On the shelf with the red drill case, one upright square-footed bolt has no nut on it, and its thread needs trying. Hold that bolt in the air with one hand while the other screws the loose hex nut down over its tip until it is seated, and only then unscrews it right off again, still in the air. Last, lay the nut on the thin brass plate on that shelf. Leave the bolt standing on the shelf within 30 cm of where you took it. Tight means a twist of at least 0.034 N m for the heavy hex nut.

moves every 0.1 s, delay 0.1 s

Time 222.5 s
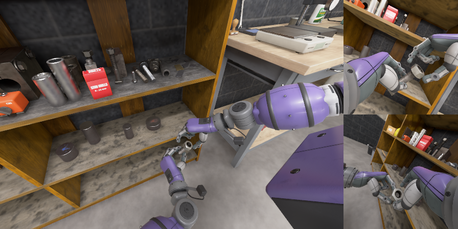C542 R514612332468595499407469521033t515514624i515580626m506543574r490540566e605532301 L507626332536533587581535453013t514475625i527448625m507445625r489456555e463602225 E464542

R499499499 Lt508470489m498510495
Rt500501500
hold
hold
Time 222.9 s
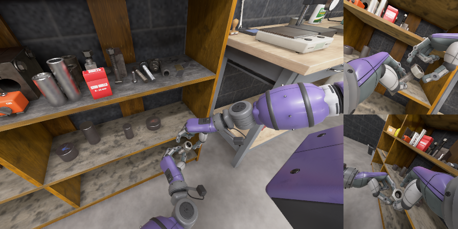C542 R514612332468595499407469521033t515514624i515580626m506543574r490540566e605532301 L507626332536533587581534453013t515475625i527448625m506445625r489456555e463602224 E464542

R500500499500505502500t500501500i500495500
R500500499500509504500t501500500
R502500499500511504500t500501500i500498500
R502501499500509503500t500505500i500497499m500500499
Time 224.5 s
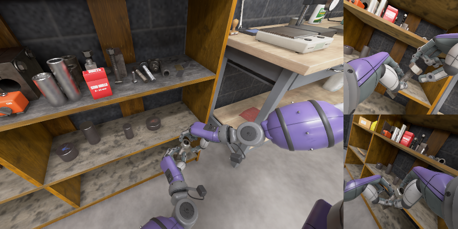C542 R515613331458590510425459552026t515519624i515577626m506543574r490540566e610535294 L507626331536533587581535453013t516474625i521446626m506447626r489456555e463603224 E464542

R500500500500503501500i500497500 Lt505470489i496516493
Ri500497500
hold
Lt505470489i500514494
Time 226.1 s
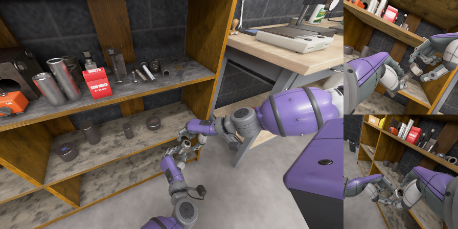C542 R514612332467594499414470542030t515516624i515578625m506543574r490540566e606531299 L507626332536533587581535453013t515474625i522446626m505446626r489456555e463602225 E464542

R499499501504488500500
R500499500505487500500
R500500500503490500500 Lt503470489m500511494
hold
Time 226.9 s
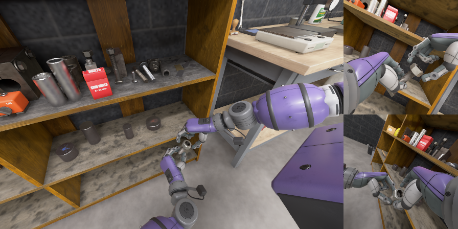C542 R514612332468595498407469521030t515516624i515578625m506543574r490540566e605533301 L507626332536533587581535453013t514474624i522446625m506446626r489456555e463602225 E464542

hold
R501500500
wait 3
R502495500500502500500
R504489500499504500500
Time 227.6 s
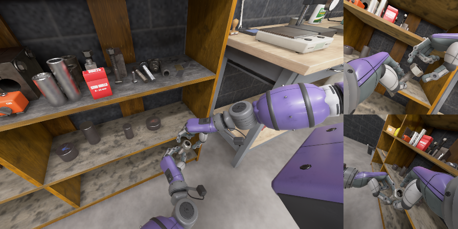C542 R514612332468595498407469522030t515516624i515578625m506543574r490540566e605532300 L507626332536533587581535453013t514474624i522446625m506446626r489456555e463602225 E464542

R507481500498507500500
R508478499497508500500
R507480500498507500500e507484489
R505485500498505500500e505492491
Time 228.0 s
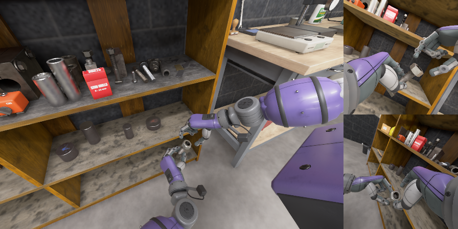C542 R517606332468595499410470530030t515516624i515578625m506543574r490540566e607526297 L507626332536533587581535453013t514474624i522446625m506446626r489456555e463602225 E464542

R502493500e502496496
hold
hold
R500499500
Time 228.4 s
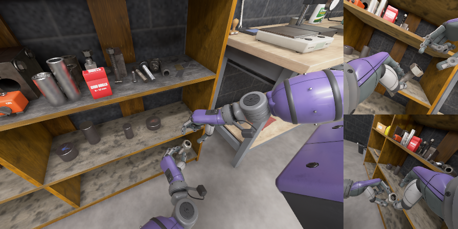C542 R518602332468595498411470535030t515516624i515578625m506543574r490540566e609523295 L507626331536533587581535453013t514474624i522446625m506445626r489456555e463602224 E464542

hold
R500500500
R500501501
R501501502501501499500
R502502502501502499500
R503502503501502498500e501500499
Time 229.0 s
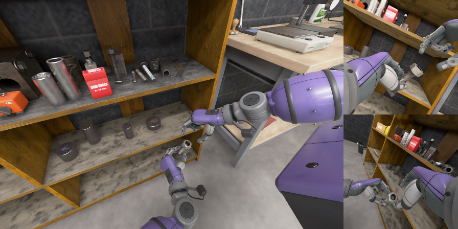C542 R518602332468595499411471535030t515516624i515578625m506543574r490540566e609523295 L507626331536533587581535453013t514474624i522446625m506445626r489456555e463602224 E464542

R504503505501502498500e500502500
R503502506502502498500
R503503506502503498500e499501501
R503502507503503498500
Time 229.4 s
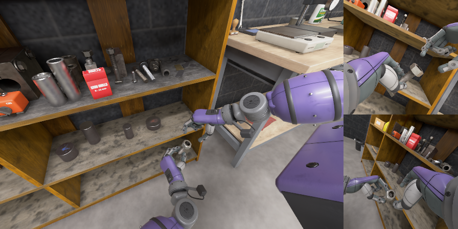C542 R520603334471596502411472537030t515516624i515578625m506543574r490540566e609523295 L507626332536533587581535453013t514474624i522446625m506445626r489456555e463602225 E464542

R503501509503503498500e500500501
R503500509503504499500e501499501 Li498513495
R502498509504504500500e500499500 Le499500500
R501498509504503501500e500498501
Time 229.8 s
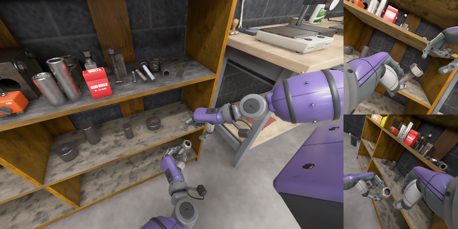C542 R521604338473596507413473540030t515516624i515578625m506543574r490540566e609523296 L507626331536533587581534453013t514474624i522446626m506445626r489456555e463603224 E464542

R499496509504502501500e500499502
R498496507504501502500
R497495506504501503500
R496494504503500504500e499499501 Le500499500
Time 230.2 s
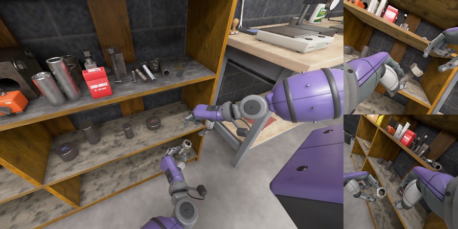C542 R521602342472595513414469541030t515516624i515578625m506543574r490540566e608522296 L507626331536533587581534453013t514474624i522446626m506445626r489456555e462603224 E464542

R495494501502498504500e498498502 Le500498499
R494495499501497504500e498497502 Le501499499
R495495497500495505500e498498502 Le501501499
R496497495499494504500e498498502
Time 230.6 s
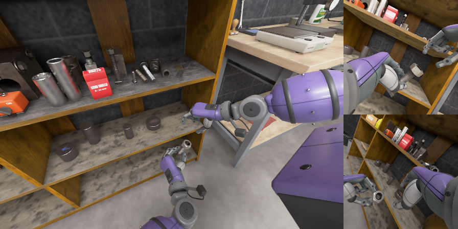C542 R518600343468593517416464540030t515516624i515578625m506543574r490540566e608523296 L507626332536533587581535453013t514474624i522446626m506445626r489456555e463602224 E464542

R496497493498493504500e498499502
R496499491497492502500e500500501
R497501488496492501500e498500502
R498501489497494500500e499500501
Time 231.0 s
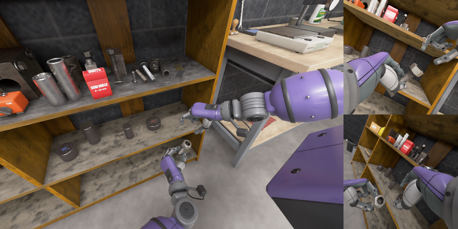C542 R516599340462592513415460534030t515516624i515578625m506543574r490540566e608523297 L507626332536533587581534453013t514474624i522446626m506445626r489456555e463602224 E464542

R500503490497495499500e499500501
R501503491497496498500e499499501
R502505491496496497500e499500501 Li499513494m499513493
R502504492497496498500e499500501
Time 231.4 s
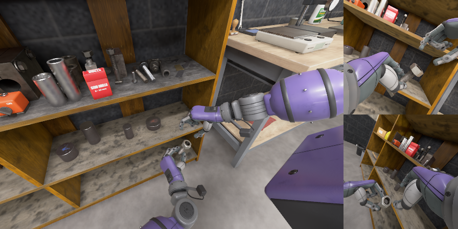C542 R516600336463593506412463529030t515516624i515578625m506543574r490540566e607522297 L507626332536533587581534453013t514474624i522446626m506445626r489456555e463603224 E464542

R502504493497497498500e499501501
R503504494498498497500
R502504495498498497500 Li497511496
R502502497
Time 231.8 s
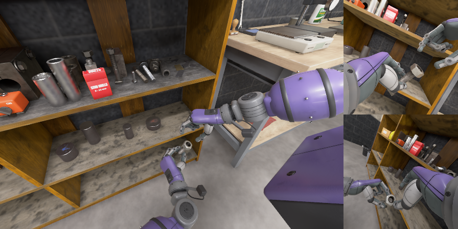C542 R517602333466594501409467526030t515516624i515578625m506543574r490540566e607522298 L507626332536533587581535453013t514474624i524447625m507445626r489456555e463603224 E464542

R502501498499499499500e501502499
R501501499
hold
hold
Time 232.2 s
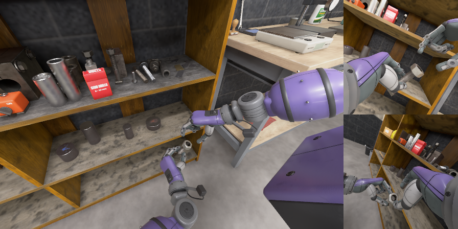C542 R518603332468595499408469525030t515516624i515579625m506543574r490540566e607522297 L507626332536533587581535453013t514474624i524446626m507445626r489456555e463602224 E464542

hold
R499505500501498500500
R497512500502495500500
R495518500502495500500 Lt505471490i497512495
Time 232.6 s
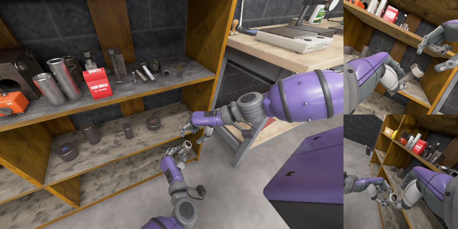C542 R517604332468595499408469523030t515516624i515579625m506543574r490540566e607523298 L507626332536533587581535453013t514474624i524446626m507445626r489456555e463603224 E464542

R494519499501496500500
R494517499
R495513500500499500500
R498507500
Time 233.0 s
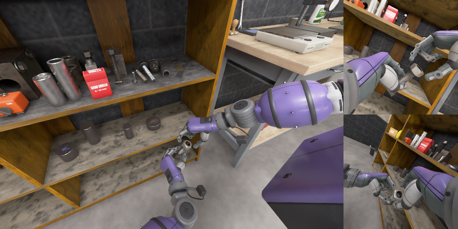C542 R515612332468595498407469518030t515516624i515579625m506543574r490540566e605530301 L507626332536533587581534453013t514474624i523446626m507445626r489456555e463603224 E464542

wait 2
R500500500
Rt500503500i500498500
Rt500505500i500495500
Rt500505500
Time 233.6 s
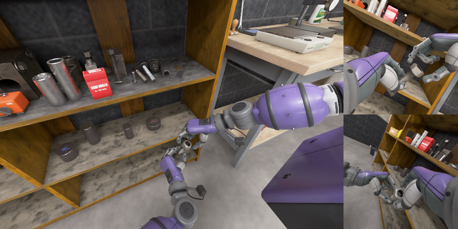C542 R515613332468595498407469518030t515516624i515578625m506543574r490540566e605532301 L507626332536533587581534453013t514474624i523446626m507445626r489456555e463603224 E464542

Rt500504500i500496500
Rt500504500i500496500
Ri500496500
Rt500503500i500496500
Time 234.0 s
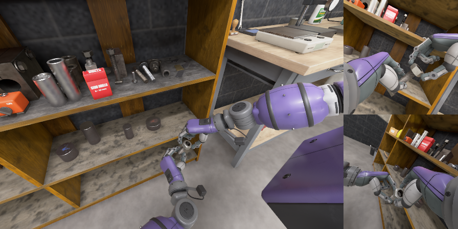C542 R515613332468595498407469518021t515522624i515572625m506543574r490540566e605532301 L507626332536533587581535453013t514474624i523446626m507445626r489456555e463603224 E464542

Rt500504500i500496500
Rt500501500i500496500 Lt506471489m498514492
Ri500499500
Rt501507499i501494499m500500499r500500499
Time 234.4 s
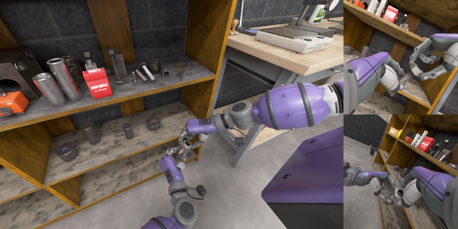C542 R515613332468595498407469518018t515523624i515570625m506543574r490540566e605532301 L507626332536533587581534453013t515474624i523446626m506446626r489456555e463603224 E464542

Rt501514497i501487497m500500497r500500497 Lm500512494
Rt501517496i502483496
Rt501515496i502484495m500500497r500500497
R500500500501497500500t502517496i503482495m500500497r500500497
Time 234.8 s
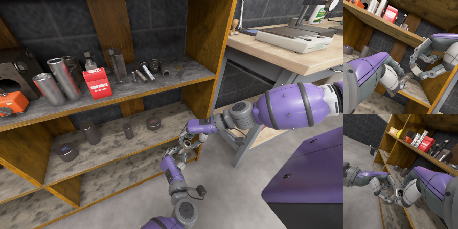C542 R515613332468595498407469518015t515526624i515569625m506543572r490540563e605532301 L507626332536533587581535453013t515474624i523446626m505446626r489456555e463603224 E464542

R499499500507479501500m500500497
R500499500514460501500m500500497r500500497
R501500499518449501500i502483495m500500497r500501497 Lt504471490m500513493
R501500499518447500500
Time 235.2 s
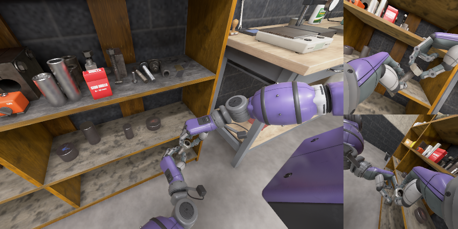C542 R515613332467595499408468479015t515525624i516568625m506543568r490540560e603536302 L507626332536533587581535453013t515474624i523446626m505445626r489456555e463603224 E464542

R501500499517448500500m500500497r500501497
R500499500518447500500
R500499499518446501500 Lm497514492
R500499499518446500500m500501498r500501499e468517519
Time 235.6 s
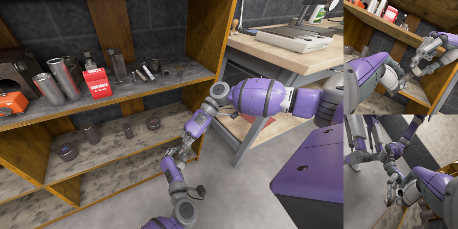C542 R515613332468595499449482416015t515525624i516568625m506543565r490542557e594550308 L507626331536533587581535453013t515474624i523446626m508446626r489456555e463603224 E464542

R500499499518446500500
R500498499517447500500 Lm503510495
R501499499517447500500 Lm504508496
R501499499518447500500
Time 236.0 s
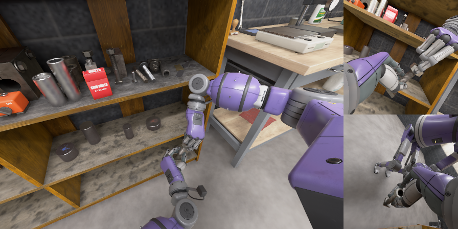C542 R515612332467595499521506403016t515525624i516568625m506544563r490543556e582555315 L508626331536533587581535453013t515475625i523446626m503447625r489456555e463603224 E464542

R500499499518447500500 Lt503470490m501511495
R500499499517446500500
R500499499517446500500e496489506
R501499499518446500500
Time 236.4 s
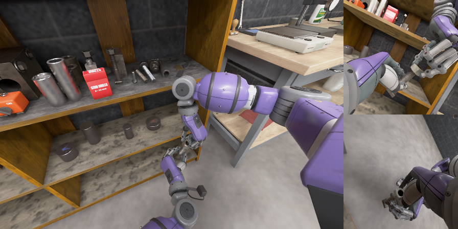C542 R515612332467594499580527447016t515525624i516568625m506544563r490543556e577556318 L508626331537533587581534453013t516475625i523446626m506446626r489456555e463603224 E464542

R501499500518446500500 Lm499512493
R501500499518446500500
R501500499518447500500
R501500499518447500500
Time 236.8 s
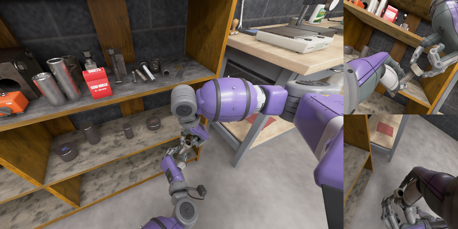C542 R515612332467594499591532524016t515525624i516568625m506544563r490543556e579552318 L508626332536533587581534453013t516475625i523446626m507447625r489456555e463603224 E464542

R500500499518448500500
R500499499517450500500
R500499499511467500500
R501498499
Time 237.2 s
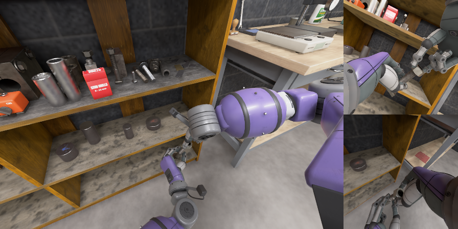C542 R515612332468595499552519583016t515525624i516568625m506544563r490543556e590547313 L507626332536533587581535453013t515475625i523447626m507446625r489456555e463603224 E464542

R501499499501497500500
hold
Lt502470489i498510495
hold
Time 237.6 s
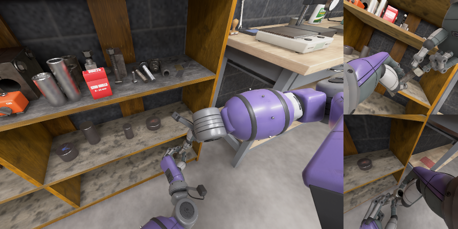C542 R515612332468595499547517586016t516525624i516568625m506544563r490543556e592546311 L507626332536533587581535453013t515475625i523446625m507446625r489456555e463603224 E464542

hold
R500499500501497500500 L498500501498505500500
R500498500502494500500 L498499502496511500500
R499498500504491500500 L497499503494516501500
R499498499504490500500 L497499502493518501500e466492504
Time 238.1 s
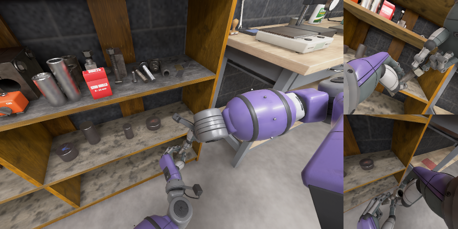C542 R515611332468595499543516589016t516525624i516568625m506544563r490543556e593545311 L508626332544536582576533444013t515474624i523446625m507446625r489456555e459602224 E464542

R500498499504489500500 L497499502493518500500
R500499499504489500500 L499497503493518500500
R499500499504491500500 L499498503494516500500
R499500499503493500500 L499498502495513500500
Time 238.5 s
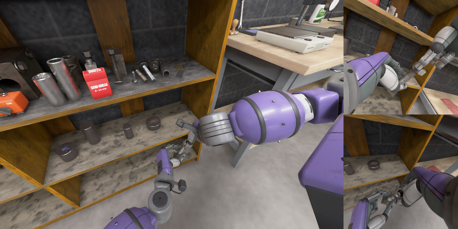C542 R515611332468595500530511595016t515525624i516568625m506544563r490543556e596543309 L507626332561543567562527426013t515474624i523446625m507446625r489456555e447599226 E464542

R500500499502495500500 L499499501497508500500
hold
R500499500
Rt503518495i502484496m500501500r500501500
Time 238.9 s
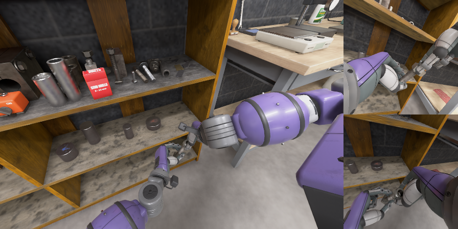C542 R515611332468595500523507597016t515525624i516568625m506544563r490543556e597543308 L507626333568546557552524418013t515474624i523446625m507446626r489456555e441595229 E464542

hold
R500500500 Lt502471490i498511496m498514492
R500499501
R502493505500499499500
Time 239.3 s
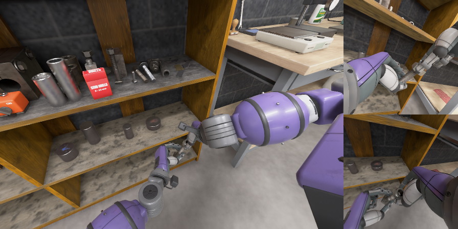C542 R515611332468595500523507597016t516526624i516568626m506545563r490544556e597543308 L507626333568546557552524418013t515474624i524446625m509446625r489456555e441595229 E464542

R504485512500497498500 Li498510496m495515491
R506476523501494495500 L499497500500499500500
R507470532502492494500 L496492501500498499500
R507467535504491493500 L489478505501493497500e492495503
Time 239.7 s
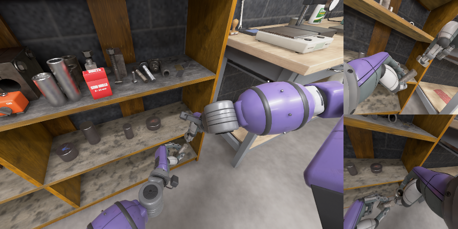C542 R517604338473596500518506598016t516526624i516568626m506545563r490544556e599539307 L507625333568546557553524418013t515474624i524446625m509446625r489456555e441595229 E464542

R507467534505491494500 L481463510502487495500t503470490i498509497e491494503
R507471530505493494500 L477453512503484493500e493495503
R507473527505494495500 L475451512503483492500e496496504
R506475525505494495500 L475451512503483492500e499496506
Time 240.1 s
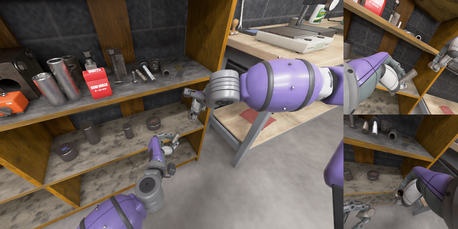C542 R520591352481598503507498600016t516526624i516568626m506545563r490544556e600535306 L499610337560539570568521430013t515474625i525446626m509446625r489456555e438593230 E464542

R506475525506494495500 L475451512503484493500e503496508
R506475525506494495500 L476451513503484493500e506495511
R506475524505494496500 L476452513502483492500e509494514
R506475524505494496500 L476452513502483492500e511493517
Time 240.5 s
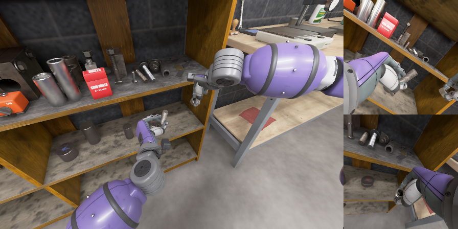C542 R523581363488599509497490599016t516526624i516568626m506545563r490544556e600534306 L488590343545531584585515449013t515474625i525446626m509446625r489456555e439592233 E464542

R506475524505494495500 L477451513503483493500t504470489i498508496e510490520
R505475525506493495500 L476450513503483493500e503479527
R505476526505494495500 L476451513503483493500e495467533
R502478529504495496500 L477456515503485493500e491459533
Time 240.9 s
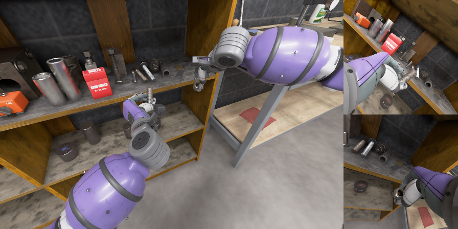C542 R525571373493599516487484598016t516526624i516568626m506545563r490544556e600533307 L477569348527524593595507471013t516474625i525446625m509446625r489456555e442586242 E464542

R498482533502495496500 L479463517502487494500e491457530
R491491538500497497500 L483477518501492496500e492464522
R484500541497499498500 L488493519e493474514
R480504543496500499500 L490502519500499500500e494479510
